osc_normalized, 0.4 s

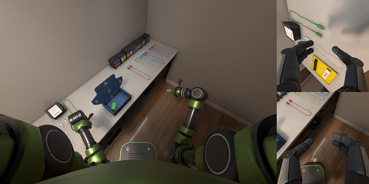R 529 -270 1094, 67 0 -74, 2 -100 2, 50, tips 0 -34 146, 12 33 147, -12 33 146. L 308 444 924, 23 55 -80, -41 -70 -59, 49, tips 0 33 145, 12 -32 146, -12 -32 147. Base. Head 0 58. Camera 101 0 1739, 53 0 -85, 0 -100 0

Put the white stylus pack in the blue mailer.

[0.000, 0.000, 0.000, 0.000, 0.000, 0.000, 0.20, 0.000, 0.000, 0.000, 0.000, 0.000, 0.000, 0.000, 0.000, 0.000, -0.405, 0.403, -0.024, 0.015, 0.186, -0.055, 0.26, 0.000, 0.000, 0.000, 0.000, 0.000, 0.000, 0.000, 0.000, 0.000, 0.000, 0.000, 0.000, 0.000, 0.000]
